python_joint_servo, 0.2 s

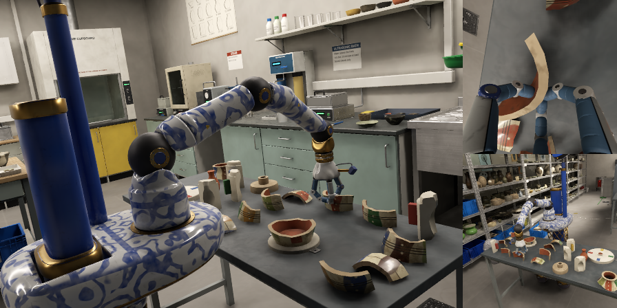R joints 2 66 9 60 -12 55 -166, 667 16 31, 1 -3 -100, -100 9 -1, 7, tips 0 -17 132, 8 6 131, -5 6 130. Torso joints 575. Base. Camera -279 -873 499, 53 82 -20, 82 -56 -13
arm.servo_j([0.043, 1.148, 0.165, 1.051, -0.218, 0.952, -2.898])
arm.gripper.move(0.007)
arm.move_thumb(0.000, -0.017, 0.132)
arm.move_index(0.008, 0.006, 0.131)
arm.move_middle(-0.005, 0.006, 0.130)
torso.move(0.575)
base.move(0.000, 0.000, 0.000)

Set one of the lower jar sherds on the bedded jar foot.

arm.servo_j([0.043, 1.145, 0.165, 1.054, -0.218, 0.952, -2.897])
arm.gripper.move(0.000)
arm.move_thumb(0.000, -0.007, 0.125)
arm.move_index(0.002, -0.003, 0.124)
arm.move_middle(-0.004, -0.002, 0.127)
